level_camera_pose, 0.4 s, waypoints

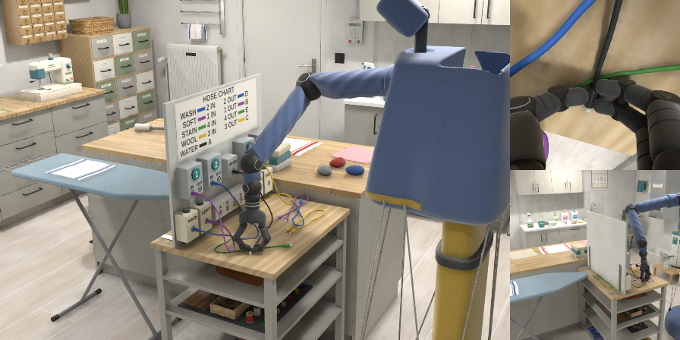R -34 1127 2330, -1 99 -14, 99 -1 -13, 7, tips 0 -20 158, 15 10 158, -15 8 161. Base. Camera 1134, -1 32 95, 100 2 0
R491782832499599486599499487007t500500500i500500500m500500500 B500500500

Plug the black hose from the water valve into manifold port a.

R491782833499599486599499487000t500514493i500493497m500485492
